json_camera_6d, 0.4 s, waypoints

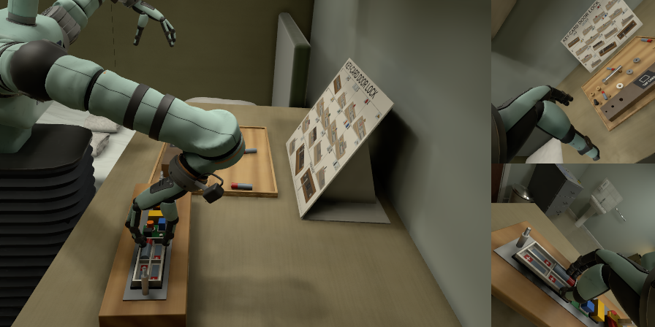R -149 124 756, -5 91 42, -100 -4 -4, 24, tips 13 22 105, 20 57 106, 5 60 106. L -260 -343 1305, -5 91 42, -99 1 -12, 81, tips 13 10 103, 18 -89 104, 3 -90 105. Base. Camera 1327, 5 -91 -41
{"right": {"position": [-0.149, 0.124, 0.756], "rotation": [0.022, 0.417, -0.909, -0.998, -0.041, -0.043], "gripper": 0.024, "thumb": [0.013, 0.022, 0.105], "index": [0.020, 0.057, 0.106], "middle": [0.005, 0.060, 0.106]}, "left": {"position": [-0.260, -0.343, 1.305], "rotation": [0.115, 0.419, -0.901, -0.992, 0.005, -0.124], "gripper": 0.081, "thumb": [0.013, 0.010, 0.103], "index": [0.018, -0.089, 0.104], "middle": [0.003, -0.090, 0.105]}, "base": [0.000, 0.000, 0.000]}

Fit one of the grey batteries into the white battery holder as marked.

{"right": {"position": [-0.145, 0.106, 0.747], "rotation": [0.023, 0.418, -0.908, -0.999, -0.035, -0.041], "gripper": 0.018, "thumb": [0.013, 0.022, 0.105], "index": [0.020, 0.055, 0.105], "middle": [0.005, 0.053, 0.105]}, "left": {"position": [-0.258, -0.342, 1.304], "rotation": [0.115, 0.419, -0.901, -0.992, 0.004, -0.125], "gripper": 0.081, "thumb": [0.013, 0.010, 0.103], "index": [0.018, -0.089, 0.104], "middle": [0.003, -0.090, 0.105]}, "base": [0.000, 0.000, 0.000]}
